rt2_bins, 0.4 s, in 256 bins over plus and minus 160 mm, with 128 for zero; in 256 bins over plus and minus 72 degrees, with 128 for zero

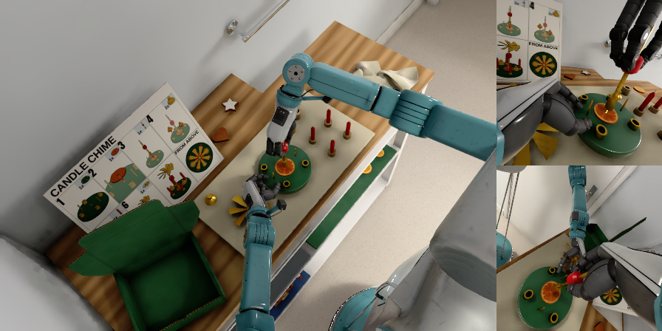R 556 -51 1007, 0 0 -100, -17 99 0, 20, tips 16 28 124, 24 63 125, 6 63 125. L 551 11 894, 9 -80 -59, -99 -11 -2, 14, tips 16 -27 124, 15 -68 125, 6 -44 75. Base. Camera 117 328 2027, 40 -24 -88, -69 -72 -12

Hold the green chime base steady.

0 129 128 128 128 128 128 241 128 128 128 128 128 128 128 128 128 128 128 128 128 128 128 254 138 120 126 132 141 125 128 128 126 128 128 128
